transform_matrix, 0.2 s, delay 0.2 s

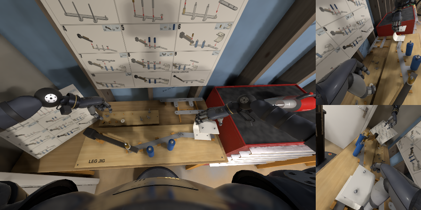R 396 -321 143, -6 4 -100, 9 100 3, 96, tips 15 -23 117, 21 117 118, 4 117 119, -13 118 115, -28 114 95. L 424 259 251, -15 -20 -97, -71 70 -3, 22, tips 15 -21 125, 15 -73 126, 6 -43 74, -10 -40 66, -22 -39 59. Base. Camera 124 -3 725, 59 -3 -81, -4 -100 0
right matrix: -0.994 0.094 -0.060 0.396 0.092 0.995 0.037 -0.321 0.063 0.031 -0.997 0.143; gripper: 0.096; thumb: 0.015 -0.023 0.117; index: 0.021 0.117 0.118; middle: 0.004 0.117 0.119; ring: -0.013 0.118 0.115; little: -0.028 0.114 0.095
left matrix: -0.688 -0.710 -0.153 0.424 -0.681 0.704 -0.202 0.259 0.251 -0.034 -0.967 0.251; gripper: 0.022; thumb: 0.015 -0.021 0.125; index: 0.015 -0.073 0.126; middle: 0.006 -0.043 0.074; ring: -0.010 -0.040 0.066; little: -0.022 -0.039 0.059
base: 0.000 0.000 0.000

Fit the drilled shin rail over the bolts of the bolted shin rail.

right matrix: -0.994 0.093 -0.060 0.397 0.091 0.995 0.037 -0.320 0.063 0.032 -0.998 0.165; thumb: 0.015 -0.024 0.117; middle: 0.004 0.118 0.118
left matrix: -0.688 -0.710 -0.153 0.424 -0.681 0.704 -0.202 0.259 0.251 -0.035 -0.967 0.251; thumb: 0.015 -0.020 0.125; index: 0.015 -0.072 0.126; little: -0.021 -0.039 0.059
